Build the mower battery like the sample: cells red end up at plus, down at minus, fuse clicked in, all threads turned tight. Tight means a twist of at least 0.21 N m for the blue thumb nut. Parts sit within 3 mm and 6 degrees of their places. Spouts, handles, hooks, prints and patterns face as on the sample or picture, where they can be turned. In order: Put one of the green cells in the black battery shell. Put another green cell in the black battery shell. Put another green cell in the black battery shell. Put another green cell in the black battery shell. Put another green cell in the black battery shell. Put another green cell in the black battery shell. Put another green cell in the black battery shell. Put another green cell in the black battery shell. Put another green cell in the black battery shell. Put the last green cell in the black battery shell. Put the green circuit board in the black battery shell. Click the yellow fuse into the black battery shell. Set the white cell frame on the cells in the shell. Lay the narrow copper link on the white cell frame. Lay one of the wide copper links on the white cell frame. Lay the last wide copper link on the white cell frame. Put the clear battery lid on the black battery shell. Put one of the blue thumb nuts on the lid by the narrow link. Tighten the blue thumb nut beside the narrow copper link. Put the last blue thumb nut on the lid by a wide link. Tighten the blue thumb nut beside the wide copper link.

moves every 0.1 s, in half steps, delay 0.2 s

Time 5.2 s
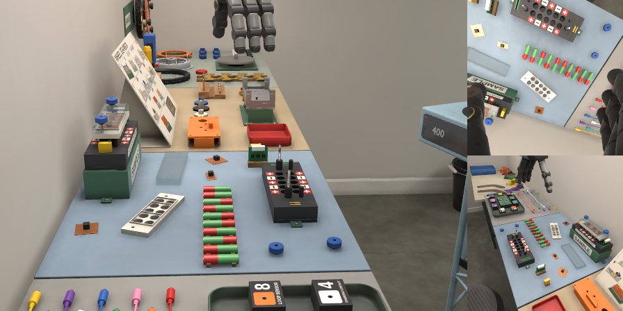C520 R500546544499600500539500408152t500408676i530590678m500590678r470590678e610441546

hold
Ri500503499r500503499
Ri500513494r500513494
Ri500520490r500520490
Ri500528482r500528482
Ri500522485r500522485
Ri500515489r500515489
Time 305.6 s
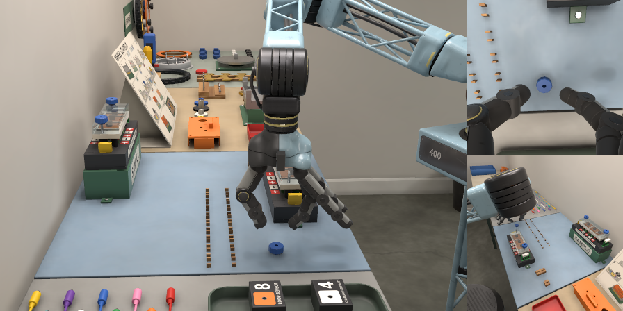C520 R519625494500600501600500499039t500468675i530621660m500530678r470622659e541531606

R500508502i500501499
hold
hold
hold
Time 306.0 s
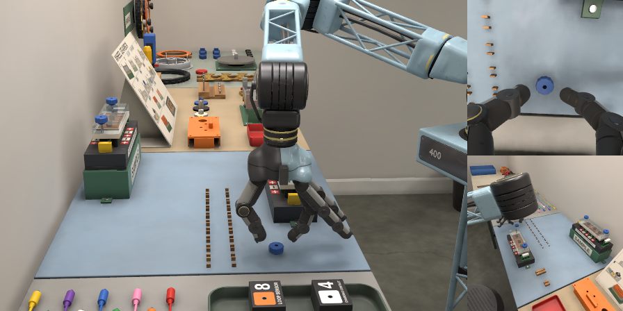C520 R519629493500600500600500505039t500468675i530625657m500530678r470622659e538535604

R500506500
R500514500
R500524500
R500528500e493516497
R500524500e494518499
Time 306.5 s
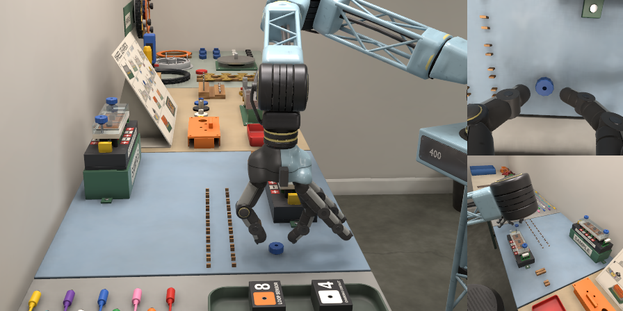C520 R519630493500600500600500504039t500468675i530625657m500530678r470622659e538535604

R500516500m500499500r500503498
R500508500t500504500m500495500
hold
hold
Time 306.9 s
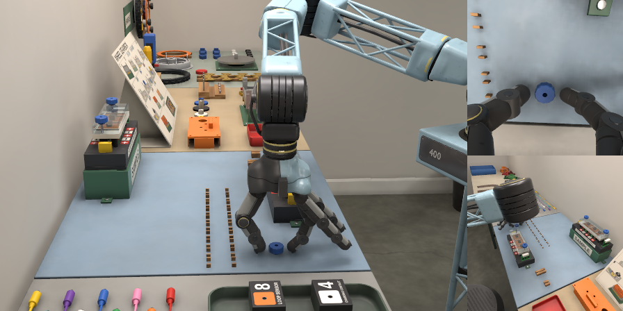C520 R519635493500600500600500504039t500468675i530625657m500530678r470623659e537538604

Rt500504500m500496500
Rm500496500
Rt500503500m500496500
Rt500504501m500496501
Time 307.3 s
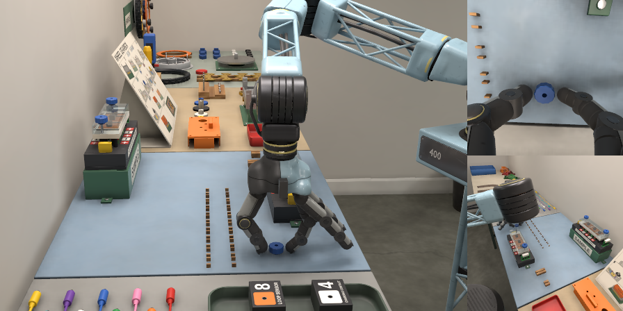C520 R519635493500600500600500504032t500471675i530625657m500526678r470624657e537538604

Rm500496501
Rt500504500m500496500
Rt500502499
Rt500506498i500496503m500490496r500495504
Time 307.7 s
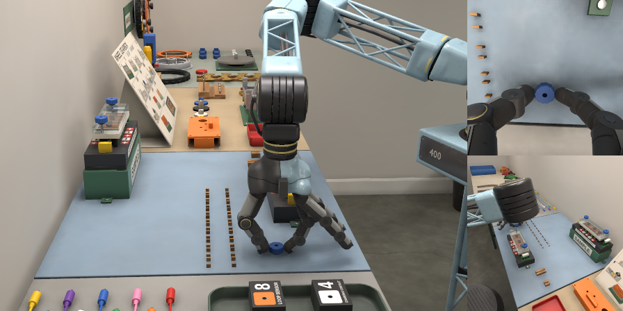C520 R519635493500600500600500504026t500474676i530625657m500523678r470625657e537538604

Rt500510496i500493506m500483493r500493506
Rt500511496i500493506m500482493r500493506
R500502500i500492506r500492506
R500494502i500492506r500492506
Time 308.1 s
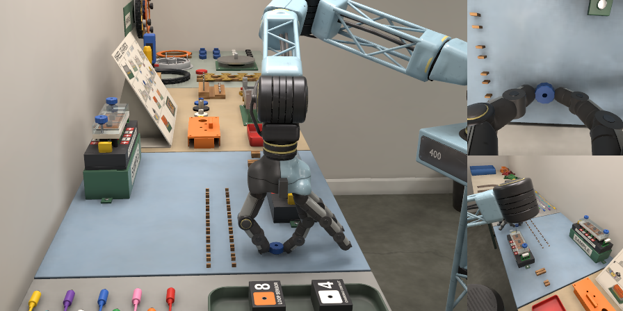C520 R519635493499600500600501504023t500475675i530622660m500521678r470621660e537538604

R503484503i500492506r500492506
R503464514i500492505r500492505
R507444529i500492505r500492505e528474531
R512428553500494500500i500492505r500492505e547468555
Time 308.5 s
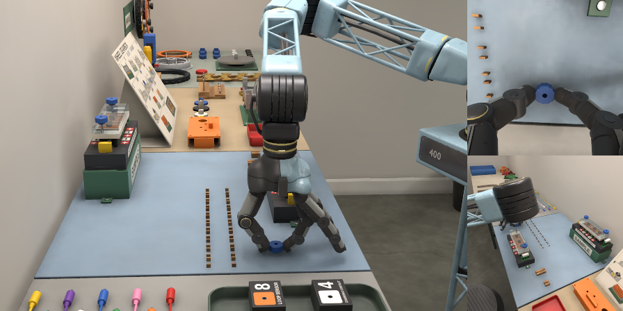C520 R519634493500600500600500504022t500476675i530613667m500521677r470612667e537537604

R517424574500484500500i500492505r500492505e562470574
R522428594500468500500i500493504r500492504e577476587
R522438604502452500500e582496596
R523450610502438500500e584514598
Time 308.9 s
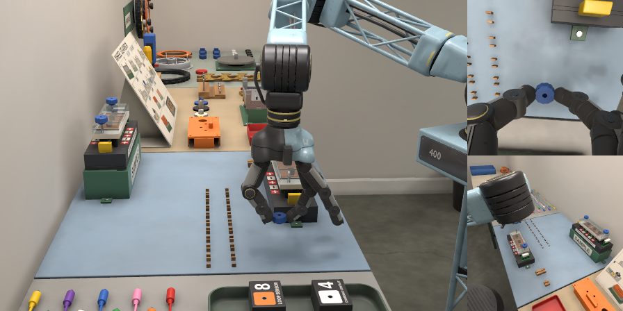C520 R521621503499600500600501509022t500476675i530603673m500521677r470603673e546531614

R525460607502432498500i500498501r500497501e581530594
R520472598502438498500
R516488580502448498500
R510500551502466500500
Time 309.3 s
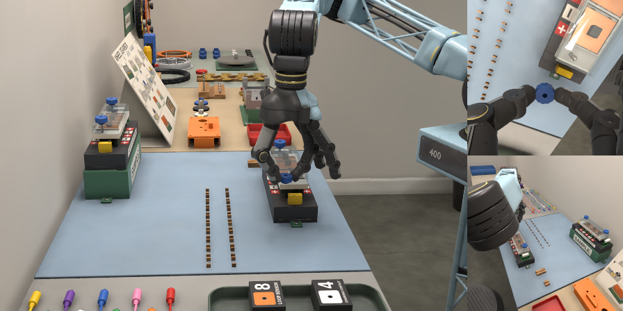C520 R526610524499600499589501546022t500476675i530599675m500521677r470597675e563533634

R506506527502482500500
R502506510
hold
hold
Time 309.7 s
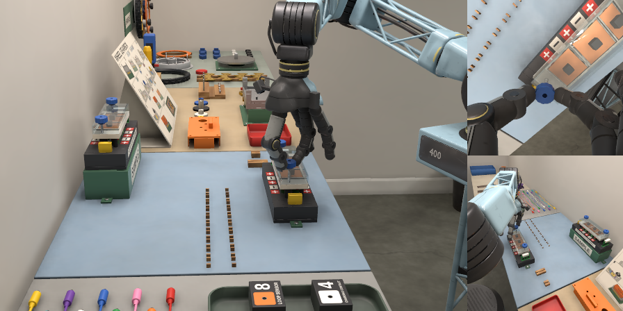C520 R528609536499600500574501568022t500476675i530598675m500521677r470595676e572538643

hold
hold
R500502500
R500506500
R500508498
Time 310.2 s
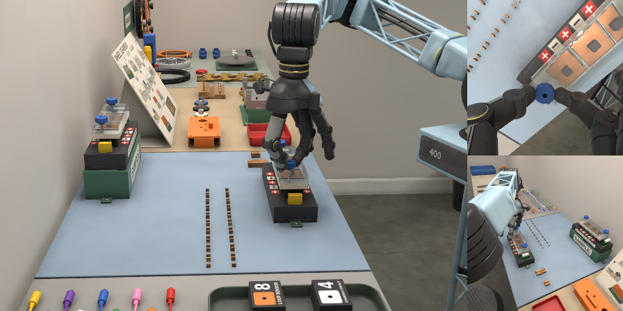C520 R528609536499600500573500568022t500476675i530598675m500521677r470595676e573538643

R500508498
R500506500500504500500
R500502500500528500500e502496502
R500500500500554500500
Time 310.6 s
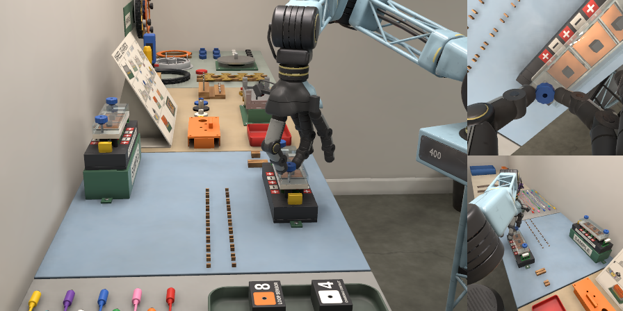C520 R528611536499600500574500568022t500476675i530598675m500521677r470595676e572538643

R500500500500574500500
R500500500500580500500e515456493
R500500500498584500500
R500500500498584500500e516458490
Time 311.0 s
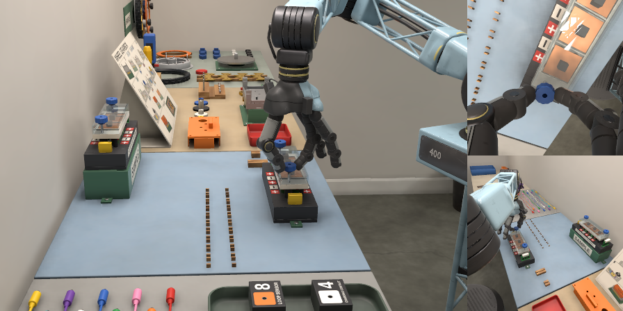C520 R529611536499600500594500535022t500476675i530598675m500521677r470595676e573534642

R500500500500584500500
R500500500500584500500e513456487
R500500500500584500500
R500500500500584500500e514454482
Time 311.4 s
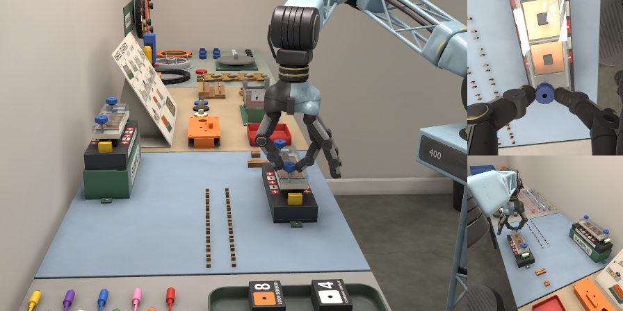C520 R528611536500600500597500477022t500476675i530598675m500521677r470595676e576525640

R500500500500582500500
R500500500498582500500e520452481
R500500500498584502500e517452478
R500500500500584500500
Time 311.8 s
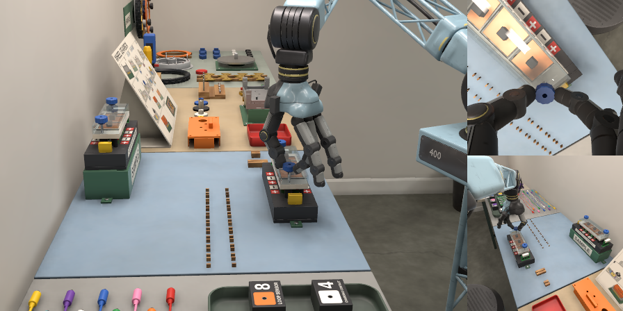C520 R528611536500600500569500428022t500476675i530598675m500521677r470595676e579515636

R500500500500584500500
R500500500500584500500e520448469
R500500500500584500500
R500500500500584500500e517452467
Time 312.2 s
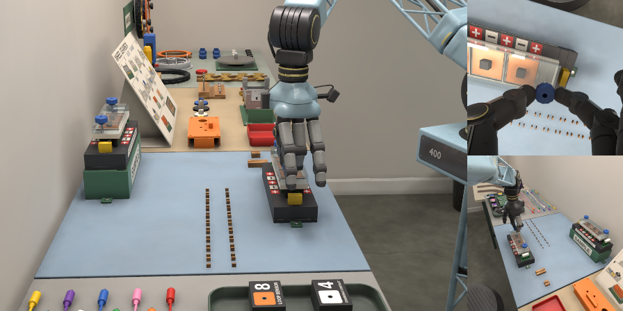C520 R528611536499600500517500401022t500476675i530598676m500521677r470595676e583504631

R500500500500584500500
R500500500498582500500
R500500500498582500500e521448456
R500500500500584500500
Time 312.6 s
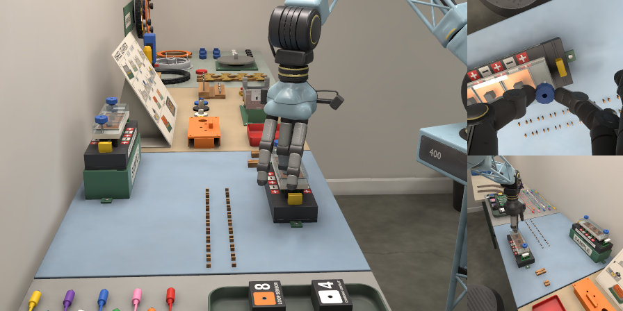C520 R528611536500600500460500409022t500476675i530598676m500521677r470595676e586494623

R500500500500584500500e517450451
R500500500500584500500
R500500500498582500500e519456448
R500500500500582500500e520456444
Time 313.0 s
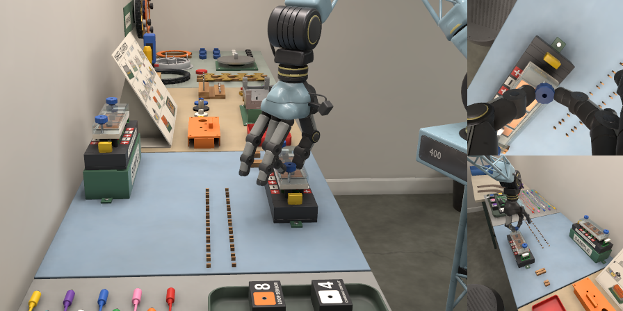C520 R528611535499600500416499446022t500476675i530598676m500521677r470595676e590483614

R500500500500584500500
R500500500500584500500e517458441
R500500500500584502500
R500500500500582500500e516466443
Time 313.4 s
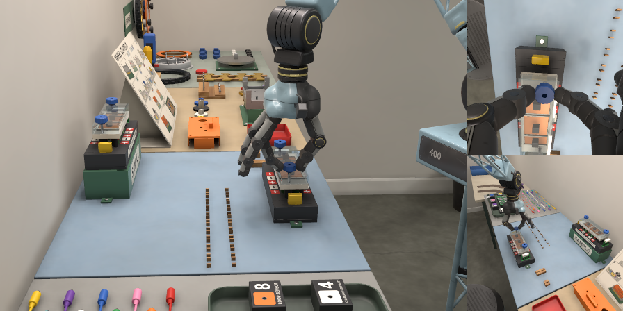C520 R528611536500600500400500501022t500476675i530598676m500521677r470595676e594474602

R500500500500582500500e514470444
R500500500498582500500
R502500500500584502500e514472444
R502500500500584500500
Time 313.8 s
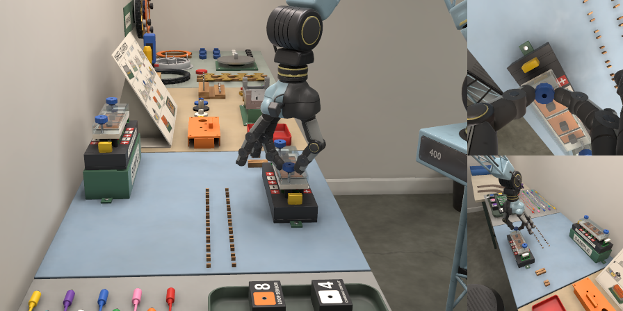C520 R528611536499600500417500556022t500475675i530598676m500521677r470595676e597466590

R500500500500584500500
R500500500500582500500e509482451
R500500500500578500500
R500500500500570500500
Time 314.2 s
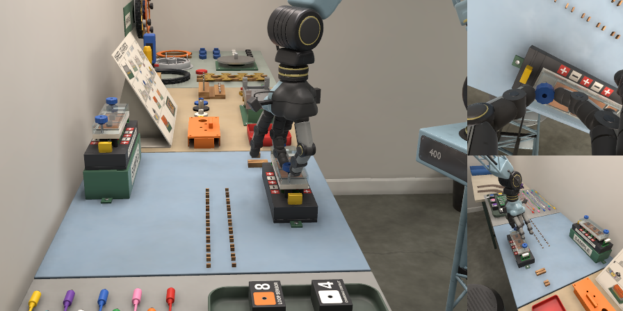C520 R528611536499600500462500593022t500475675i530598676m500521677r470595676e600461579

R500500500500544500500e504492481
hold
hold
hold
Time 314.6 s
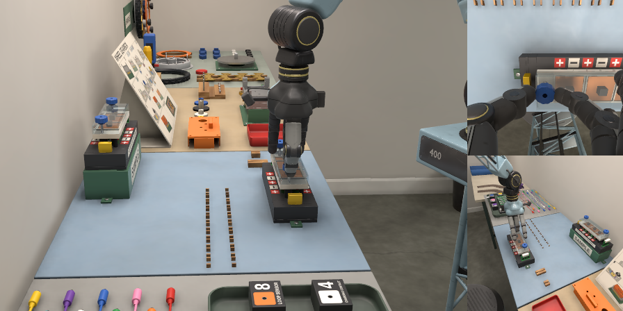C520 R528611536499600500502500600022t500476675i530598676m500521677r470595676e601459572

R500500500500500500500t500508497m500488496
Rt500503499m500496499
Rt500499500m500501500
hold
Rt500499500
